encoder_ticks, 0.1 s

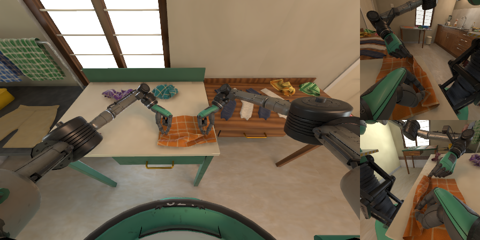R joints 74 25 -99 48 138 -89 -64, 427 -124 898, -66 -1 -75, 0 100 -1, 0, tips 15 39 123, 17 54 124, 6 45 63, -10 43 56, -22 42 51. L joints 57 17 -57 46 102 -99 -53, 428 77 900, -67 0 -74, 0 100 0, 0, tips 16 -41 123, 17 -56 124, 6 -45 64, -10 -42 56, -22 -42 51. Torso joints 340. Base. Head 0 48. Camera 96 0 1392, 64 0 -77, 0 -100 0
2885,2338,918,2590,3620,1039,1323,0,15,39,123,17,54,124,6,45,63,-10,43,56,-22,42,51,2694,2239,1400,2568,3210,919,1439,0,16,-41,123,17,-56,124,6,-45,64,-10,-42,56,-22,-42,51,340,0,0,2048,2049,2595

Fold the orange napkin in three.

2895,2385,921,2678,3617,1065,1355,0,17,50,119,19,44,120,6,45,63,-10,43,56,-21,41,51,2673,2274,1411,2649,3218,922,1481,0,15,-44,122,17,-52,123,6,-45,63,-10,-43,56,-21,-41,51,340,0,0,2048,2048,2595
